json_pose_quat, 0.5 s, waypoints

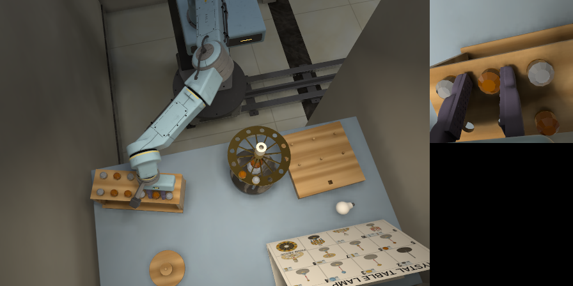R 742 -318 903, 39 -12 -92, -28 -96 0, 31. Base. Camera 996 -148 1947, -35 6 -94, 21 98 -2
{"arm": {"position": [0.742, -0.318, 0.903], "rotation": [0.030, 0.969, -0.139, 0.203], "gripper": 0.031}, "base": [0.000, 0.000, 0.000]}

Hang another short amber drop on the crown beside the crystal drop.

{"arm": {"gripper": 0.000}}
